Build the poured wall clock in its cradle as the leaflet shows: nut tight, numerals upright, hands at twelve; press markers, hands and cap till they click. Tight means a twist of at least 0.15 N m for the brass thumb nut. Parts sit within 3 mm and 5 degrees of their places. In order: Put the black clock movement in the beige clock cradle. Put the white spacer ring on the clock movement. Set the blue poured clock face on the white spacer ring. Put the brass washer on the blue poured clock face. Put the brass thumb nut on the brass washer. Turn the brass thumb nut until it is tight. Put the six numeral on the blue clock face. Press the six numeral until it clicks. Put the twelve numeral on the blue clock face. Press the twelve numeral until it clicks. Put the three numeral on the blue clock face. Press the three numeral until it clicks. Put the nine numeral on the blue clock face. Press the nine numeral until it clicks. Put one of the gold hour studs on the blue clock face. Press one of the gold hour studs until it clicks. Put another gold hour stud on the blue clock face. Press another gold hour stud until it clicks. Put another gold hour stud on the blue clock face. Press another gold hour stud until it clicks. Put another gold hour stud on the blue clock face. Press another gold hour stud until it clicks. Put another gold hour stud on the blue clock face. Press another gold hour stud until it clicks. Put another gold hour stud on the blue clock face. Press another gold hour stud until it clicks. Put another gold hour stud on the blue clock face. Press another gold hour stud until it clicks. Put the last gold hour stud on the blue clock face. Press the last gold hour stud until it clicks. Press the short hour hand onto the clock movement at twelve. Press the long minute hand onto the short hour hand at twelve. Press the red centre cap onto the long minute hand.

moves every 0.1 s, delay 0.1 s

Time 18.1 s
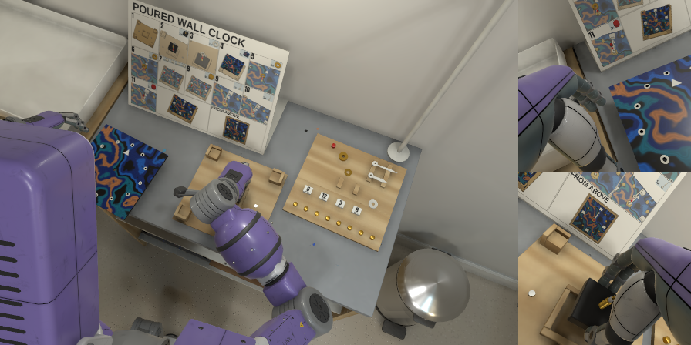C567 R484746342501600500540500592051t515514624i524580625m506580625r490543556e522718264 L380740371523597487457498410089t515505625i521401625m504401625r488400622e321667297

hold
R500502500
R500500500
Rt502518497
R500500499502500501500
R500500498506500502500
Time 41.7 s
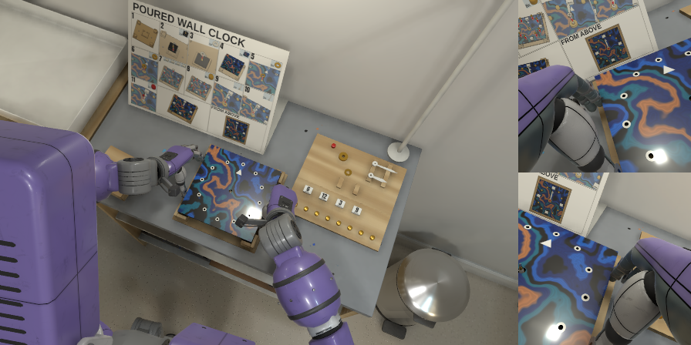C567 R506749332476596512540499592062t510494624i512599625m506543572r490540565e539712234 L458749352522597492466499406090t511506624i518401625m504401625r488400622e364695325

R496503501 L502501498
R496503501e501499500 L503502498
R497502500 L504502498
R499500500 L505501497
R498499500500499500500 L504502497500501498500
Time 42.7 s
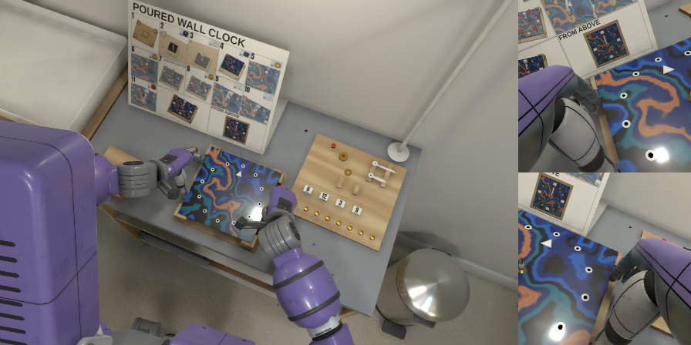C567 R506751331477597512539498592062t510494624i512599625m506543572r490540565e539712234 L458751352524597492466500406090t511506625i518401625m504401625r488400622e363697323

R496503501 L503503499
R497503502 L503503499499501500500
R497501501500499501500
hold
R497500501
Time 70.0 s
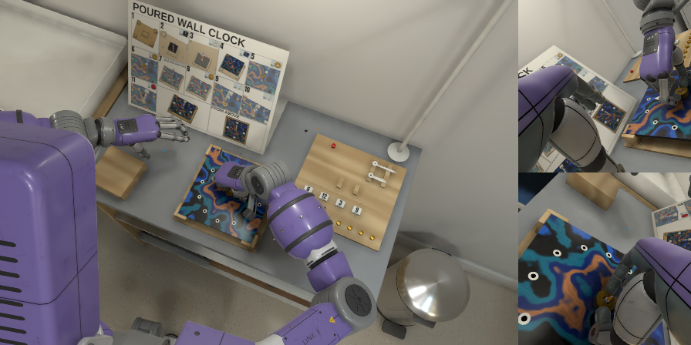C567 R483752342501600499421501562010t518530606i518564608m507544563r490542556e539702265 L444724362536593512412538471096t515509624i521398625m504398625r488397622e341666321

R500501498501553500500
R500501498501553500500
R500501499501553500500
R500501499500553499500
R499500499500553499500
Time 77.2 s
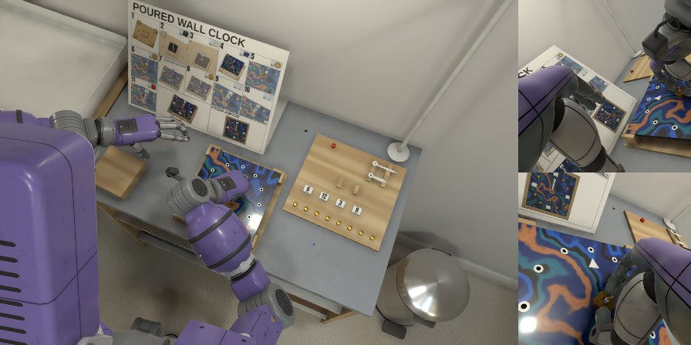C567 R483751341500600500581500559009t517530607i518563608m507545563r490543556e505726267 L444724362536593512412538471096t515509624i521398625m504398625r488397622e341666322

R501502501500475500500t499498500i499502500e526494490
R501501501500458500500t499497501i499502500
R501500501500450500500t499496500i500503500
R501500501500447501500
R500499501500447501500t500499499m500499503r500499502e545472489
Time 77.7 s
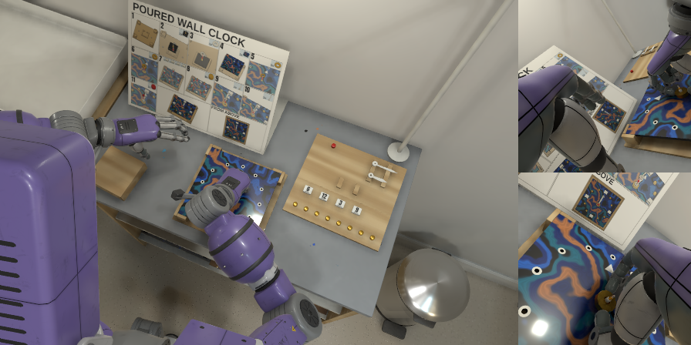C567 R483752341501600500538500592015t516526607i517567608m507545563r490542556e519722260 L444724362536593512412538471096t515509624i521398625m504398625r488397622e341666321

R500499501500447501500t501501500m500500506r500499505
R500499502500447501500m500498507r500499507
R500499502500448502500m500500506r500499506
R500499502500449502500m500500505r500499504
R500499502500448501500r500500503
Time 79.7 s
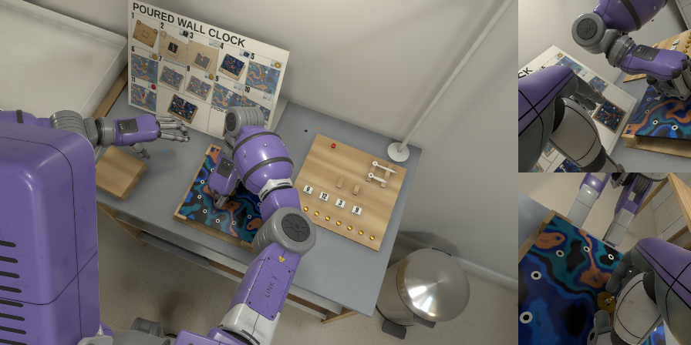C567 R482752341500600500449500414014t517526607i517568608m507543574r490541566e512692297 L444724362536593512412538471096t515509624i521398625m504398625r488397622e341666321

Rt500499499i500499499
Rt500502498i501496497m500500499r500500499
Rt501507496i502492495m500500497r500500497
R500500500500503500500t501511496i502489495
R500500500500522500500m500500497r500500497
R501500501500542500500t501511496i502488495m500500497r500500497e531510477
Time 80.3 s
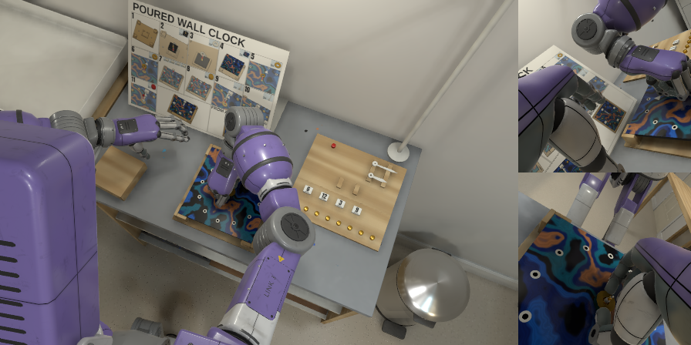C567 R482752342500600500447500415010t517529606i518564607m507543572r490541563e512692297 L444724362536593512412538471096t515509624i521398625m504398625r488397622e341666321

R502501500500551500500m500500497
R502501500500553501500t501511495m500500497r500500497
R502501500500553501500m500500497
R502501500500553501500m500500497r500501497
R502501499500553500500e528508459
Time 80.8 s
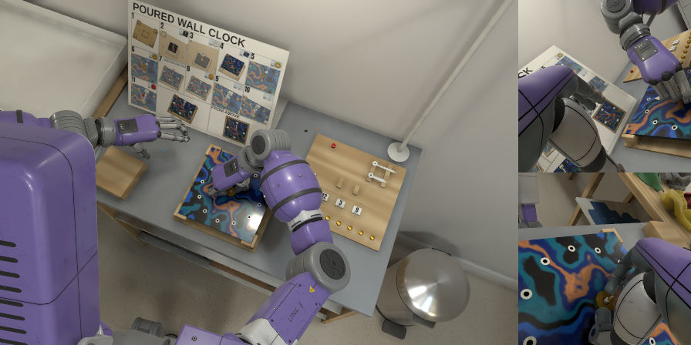C567 R482752342501600500401501487009t518529606i518564608m507543567r490541559e529699280 L444724362536593512412538471096t515509624i521398625m504398625r488397622e341666321

R502501499500553500500m500500497r500501498
R502501499500553501500
R501501498501552501500m500501498r500501499
R501501498501551500500
R500501498500553500500
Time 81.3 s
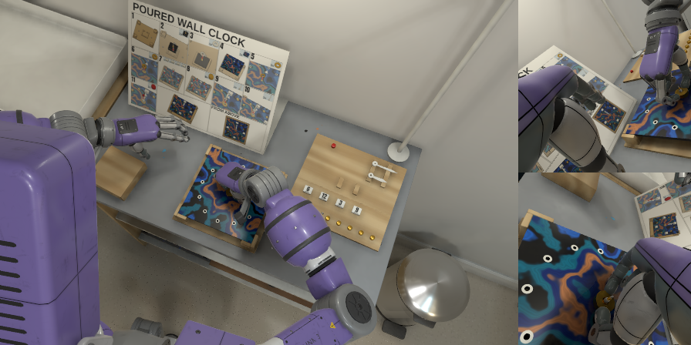C567 R483752342500600499434501575009t518529606i518564608m507544564r490542557e539704262 L444724362536593512412538471096t515509624i521398625m504398625r488397622e341666322

R500501499500553500500
R500501499501553500500
R500501499501553499500
R499501499500554499500
R499501499499554499500
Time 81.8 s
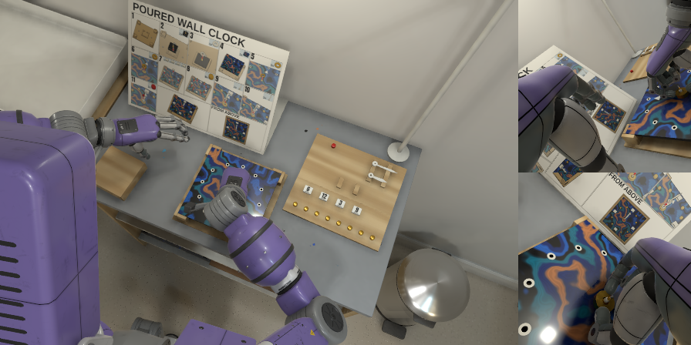C567 R483752341499600500525500597010t518529606i518564608m507544563r490543556e526718260 L444724362536593512412537471096t515509624i521398625m504398625r488397622e341666321

R499501499499552499500e450513522
R499501499500534499500
R499501499500513499500
hold
hold
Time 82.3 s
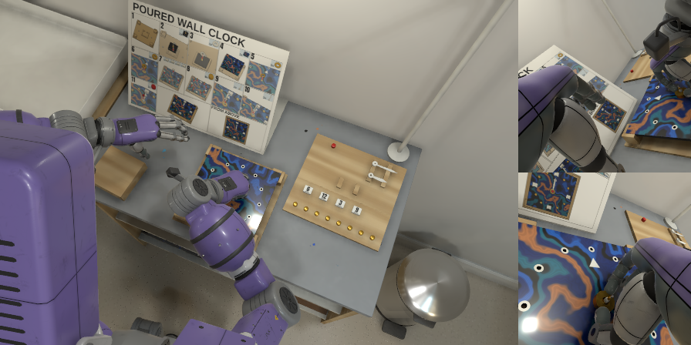C567 R483752341499600501582500558010t518529606i518564608m507544563r490543556e507724267 L444724362536593512412538471096t515509624i521398625m504398625r488397622e341666322

R500501500t500509496i501490495
R500501500500498500500t500503499i500496499
R500501500500495500500t500499500i501500500
R500501500500490500500i500501500
R501501501500475500500t499497500i500502500
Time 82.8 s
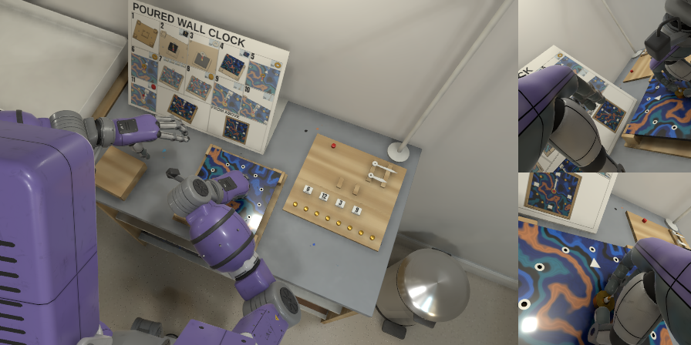C567 R483752341500600500580500560010t518529606i518564608m507544563r490543556e507724267 L444724362536593512412538471096t515509624i521398625m504398625r488397622e341666321

R501500501500458500500i500503500e541488484
R501500501500450500500t500497501i500503500
R501499501500447500500t500499500m500499503r500499502
R500499501500448501500m500499506r500499505
R500499501500447501500m500500506r500499505
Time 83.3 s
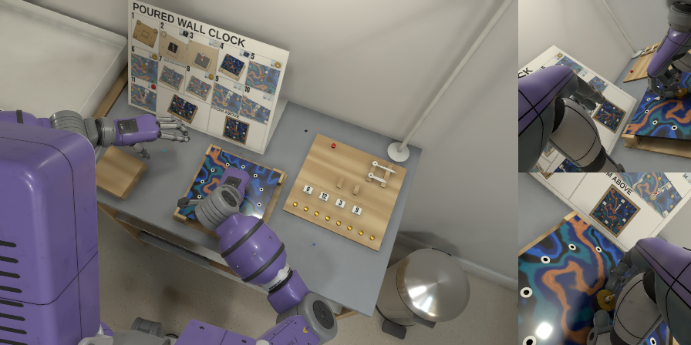C567 R483752341501600499519500598015t518526607i518568608m507544564r490542557e526717260 L444724362536593512412538471096t515509624i521398625m504398625r488397622e341666321

R500499502500448501500m500500506r500499505
R500499502500448502500m500500504r500499504
R500499502500450502500m500500503r500499503
R500499502500451501500i499500500
R499499502500450501500m500500501r500500501
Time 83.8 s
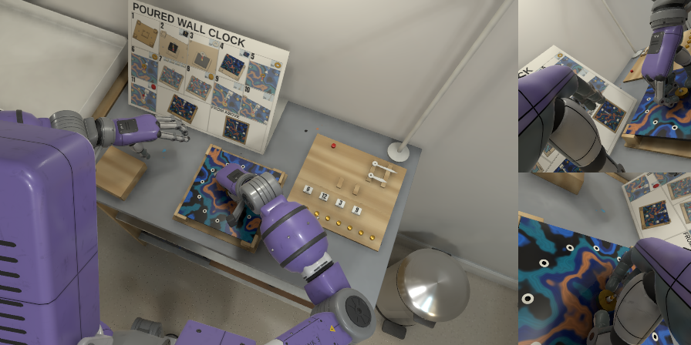C567 R483752341501600499430501571015t518526606i518568608m507543572r490540564e539703263 L444724362536593512412537471096t515509624i521398625m504398625r488397622e341666321

R499499501500449501500m499500501r500500501
R498499501500449501500
R498499500500449501500m500500501r500500501
R498499500499448500500
R498499500499448499500
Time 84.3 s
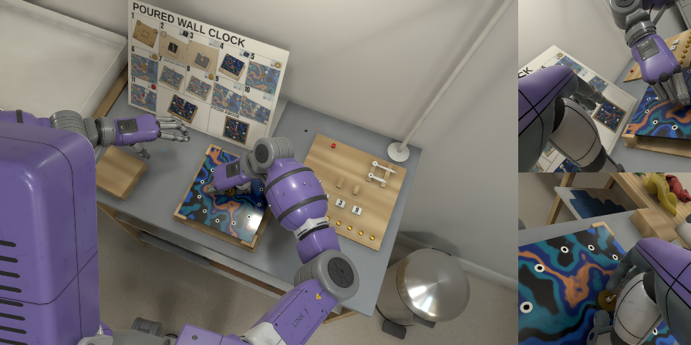C567 R482752342500600501401500484015t518526606i517568608m506543573r490540566e530698281 L444724362536593512412537471096t515509624i521398625m504398625r488397622e341666321

R498499499500448499500
R499499499500450499500
R500499500499468499500
R500499500499488499500
hold
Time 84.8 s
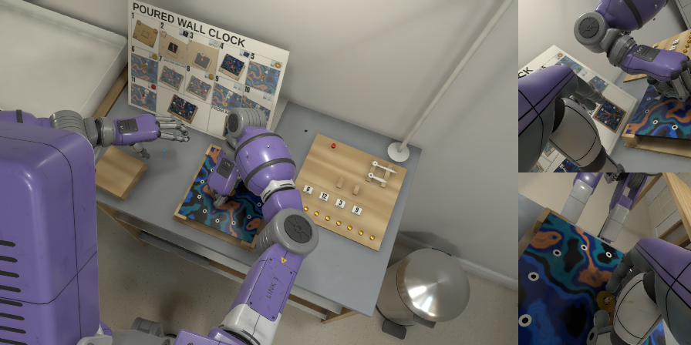C567 R482752341499600500447500415015t518526606i517568608m506543574r490540566e513692297 L444724362536593512412537471096t515509624i521398625m504398625r488397622e341666321

hold
Rt500502500i501497500
Rt500505500i501495500
Ri501495500
Ri500494500
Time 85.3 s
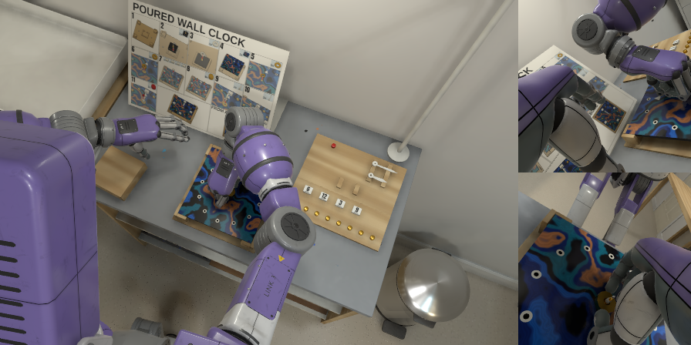C567 R482752341500600500449500414012t518527607i518565608m506543574r490540566e512692297 L444724362536593512412538471096t515509624i521398625m504398625r488397622e341666322

Rt500501499i500496498
Rt500506497i501492496m500500497r500500497
R500500500500502500500t500511494i502489493e503497500
R500500501500519500500t501511495i502490494m500500497r500500497e515502491
R501500501500540500500t501513495i502488494m500500497r500500497
R501500501500550500500m500500497r500500497
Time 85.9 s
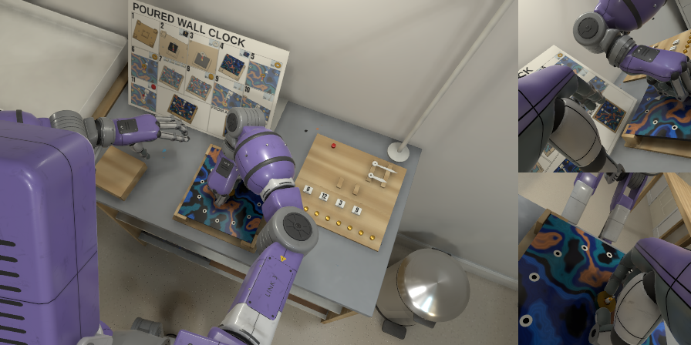C567 R482752342500600500439500421009t517529606i518563608m507543571r490540563e515692296 L444725362536593512412538471096t515509624i521398625m504398625r488397622e341666322

R501500501500553501500t502512495m500500497r500500497
R502501500500554501500m500500497r500500497e536512459
R502501500500553500500
R502501500500553500500m500500497r500501498
R502501500501552501500
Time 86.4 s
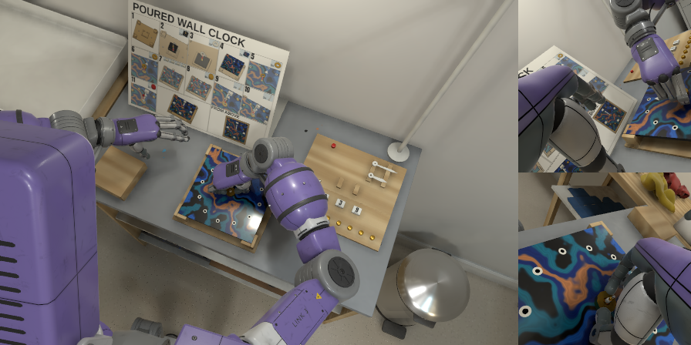C567 R483752342501600499400501506009t517529607i518563608m507544566r490540558e533698277 L444724362536593512412538471096t515509624i521398625m504398625r488397622e341666321

R501501499501551501500
R501501499501551501500m500501498r500501499e503518471
R501501499500552500500
R501501499500552500500
R501501499501554500500r500501499
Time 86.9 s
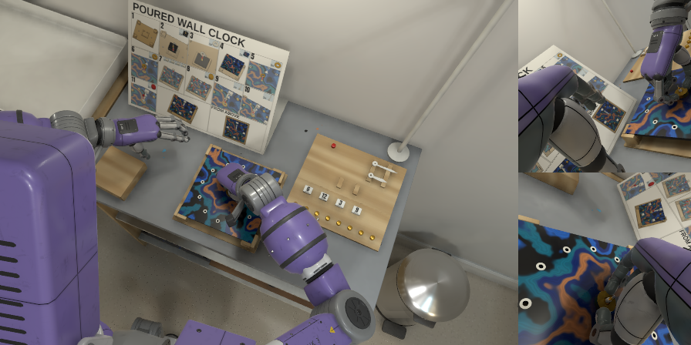C567 R483752341500600499447501585009t517530607i518563608m507544563r490542557e538706260 L444725362536593512412537471096t515509624i521398625m504398625r488397622e341666322

R501501499501554499500
R500501499500553499500
R500501499500553499500
R500501499500554499500
R500501498500552499500
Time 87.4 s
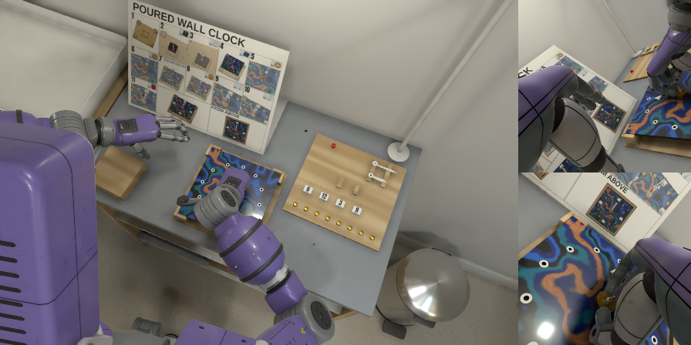C567 R483752341499600500542501591009t517530607i518563608m507545563r490543556e520721261 L444724362536593512412537471096t515509624i521398625m504398625r488397622e341666321

R500500498500535499500
R500500499499515499500
hold
hold
R500500500500499499500t502510495i502489495
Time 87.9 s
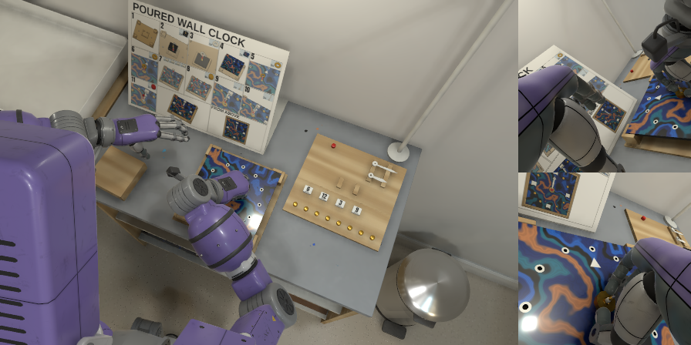C567 R483752341499600500582501558009t517529607i518563608m507545563r490543556e505725267 L444724362536593512412537471096t515509624i521398625m504398625r488397622e341666322

R500500500500498499500t501504498i501495498e505498501
R500500500500496500500t500499500i500501500
R501500500500491500500
R501501500500475500500t500498500i500502500
R501501501500459500500t499497500i499502499
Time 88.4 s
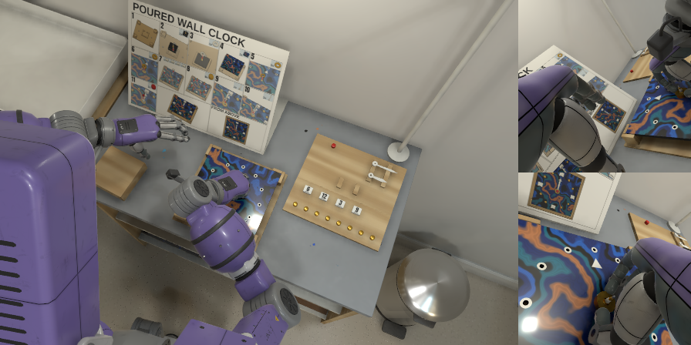C567 R483752341500600500577500563011t518528607i518565608m507545563r490543556e508724267 L444724362536593512412538471096t515509624i521398625m504398625r488397622e341666322

R501500501500452500500t499496500i500503500e546483481
R501500501500450501500
R500500501500451501500t500499500i500502500m500499504r500499503
R499499501500451501500t500501500m500499506r500499505
R499500501500451501500m500500506r500499505
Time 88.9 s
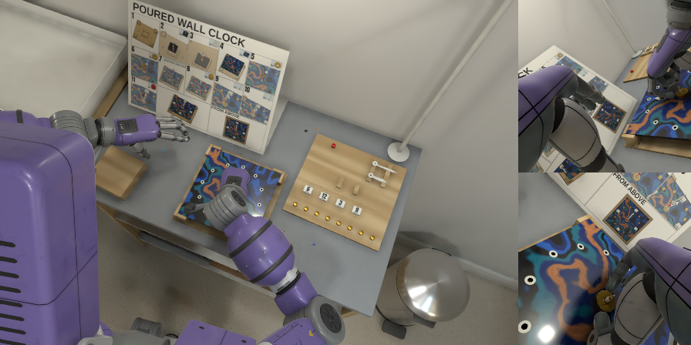C567 R483752341501600499504501600017t517524607i517568608m507544564r490543556e529716258 L444724362536593512412538471096t515509624i521398625m504398625r488397622e341666321

R500500501500450502500m500500505r500499505
R500499501500450502500m500500504r500499504
R500499502500452501500
R500499502500451501500
R498499501500451501500m500500501r500499501
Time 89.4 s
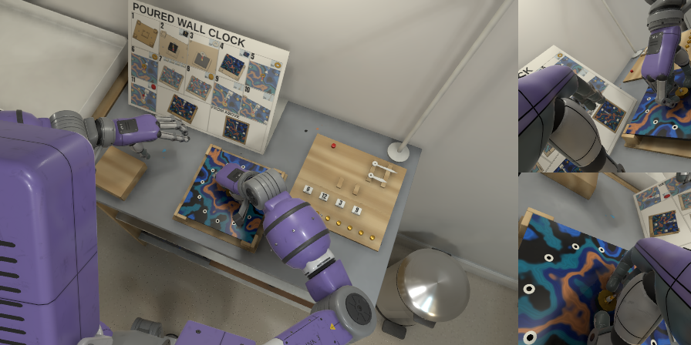C567 R483752341501600500422501563016t517525607i517568608m507544572r490541564e539702264 L444724362536593512412537471096t515509624i521398625m504398625r488397622e341666321

R498499501500451501500m500500502
R498499501500450501500r500500501
R498500500499450500500r500500501
R498500499499451499500
R498499499500450500500
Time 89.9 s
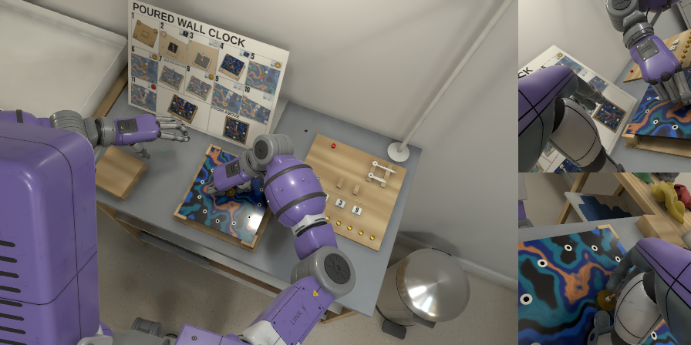C567 R482753342500600500403500477016t517526607i517568608m507544574r490540565e528698282 L444724362536593512412537471096t515509624i521398625m504398625r488397622e341666321

R498499500500453500500
R499499500499471499500
R500499500499490498500
hold
hold
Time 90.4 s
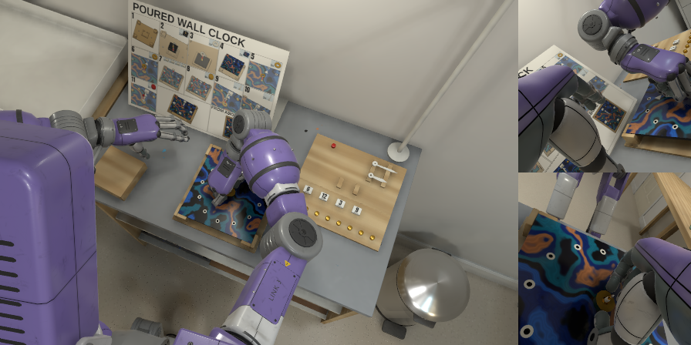C567 R482752342499600500435500424016t517526607i517568608m507544574r490540566e515693295 L444724362536593512412537471096t515509624i521398625m504398625r488397622e341666322

Rt500503500i500497500
R500501500500500500500t500505500i500495500
hold
Rt501500500i501495500
Rt501506497i501493497m500500499r500500499
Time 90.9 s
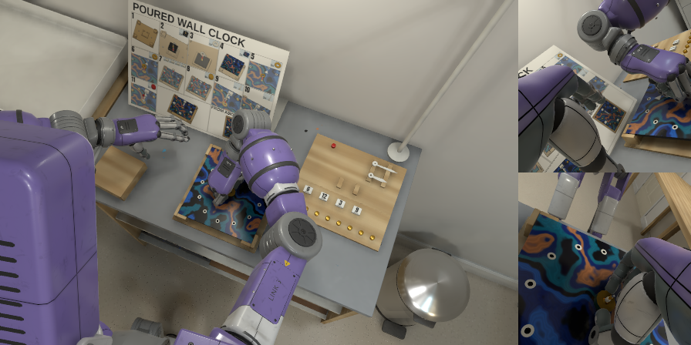C567 R482752342500600500435500424011t517528607i518564608m507544574r490540566e515693295 L444724362536593512412538471096t515509624i521398625m504398625r488397622e341666322

R500500500t502514493i503486492m500500497r500500497
R500500500500504500500t502521488i504481487
R501500500500522500500t502520489i504481488m500500497r500500497e519505487
R501500500500542500500t503522489i504479488m500500497r500500497
R502500500500552500500m500500497
R502500501500554501500m500500497r500500497
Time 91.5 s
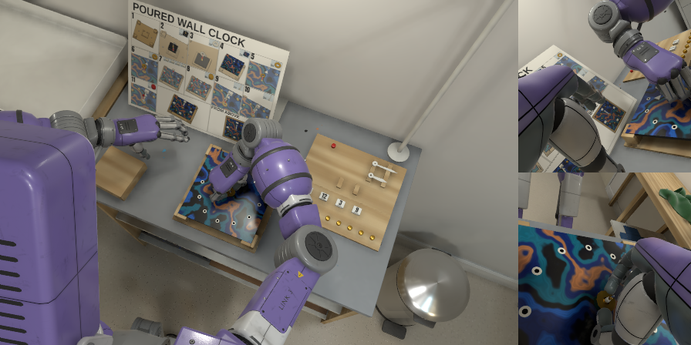C567 R482752342501600500410501456009t516529606i518564608m507544569r490540561e522695289 L444724362536593512412538471096t515509624i521398625m504398625r488397622e341666322

R502501501500555501500i505479487m500500497r500501497e533510457
R502501500501555500500
R502501499501553500500t504522488m500500497r500501498
R501501499501553501500e511515464
R501501499500551501500
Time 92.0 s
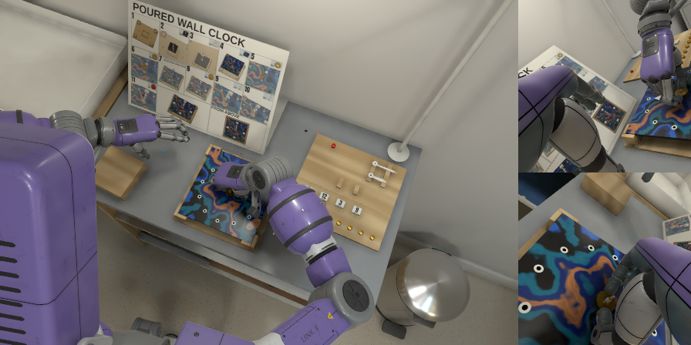C567 R483752342501600499415501553009t516529607i518564608m507544565r490541557e538700268 L444724362536593512412538471096t515509624i521398625m504398625r488397622e341666321

R501501499500551501500m500501498r500501499e493523477
R501501499501553500500
R501501498501554499500
R500501499501554499500
R500501499500555500500
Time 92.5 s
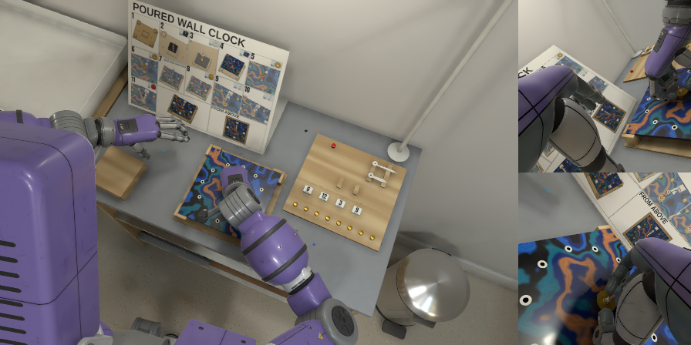C567 R483752341500600499496501600009t514530606i518563608m507545563r490542556e532713258 L444724362536593512412538471096t515509624i521398625m504398625r488397622e341666322

R500501499500554500500
R500501498500554499500e451519519
R500501498500538499500t509522488r499501499
R498500499500516499500
hold
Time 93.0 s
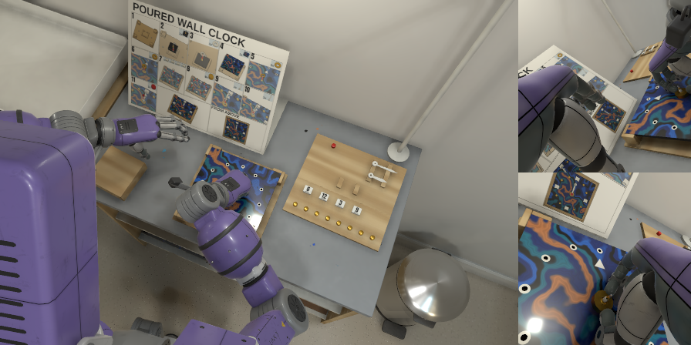C567 R484752340499600500570500571008t512531606i518562608m507545563r490543556e511725264 L444724362536593512412537471096t515509624i521398625m504398625r488397622e341666322

hold
R498501501500499500500t509519491i504483490
R498501501500498500500t504508497i502492497
R498501501500496500500t500499500i500500501
R498501501500491500500i500501500
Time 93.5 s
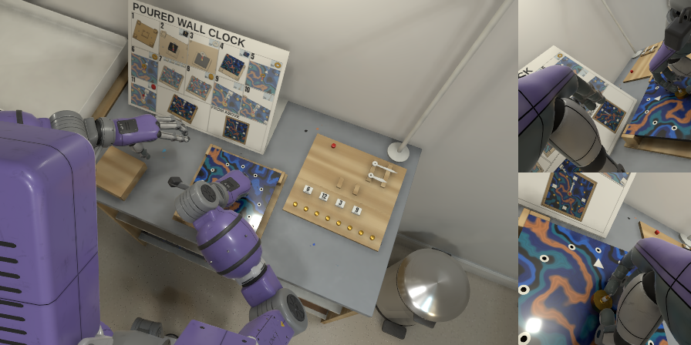C567 R484752340500600500570500572008t513531607i518563608m507545563r489543555e510725264 L444724362536593512412538471096t515509624i521398625m504398625r488397622e341666322

R498501502500473500500t500497500i500502500
R499501502499456500500i500502499e541484486
R500500501500447500500t500495501i500503499
R501499501501449500500t499496500
R500499501501468501500t500498500i499503500m500500501r500499501
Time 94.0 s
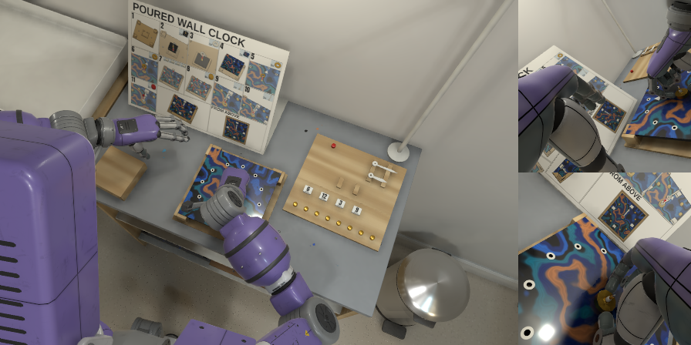C567 R483753341500600500510500599015t512526607i518567608m507545563r489543555e525719259 L444724362536593512412538471096t515509624i521398625m504398625r488397622e341666321

Rt501501499m500499502r500499502
R500500500t503501499m500499506r500499505
R501499500500500500500t504501500m500498507r501499505
Rt504502500i500497500m500500509r501498508
R500500500t503505500i501495500
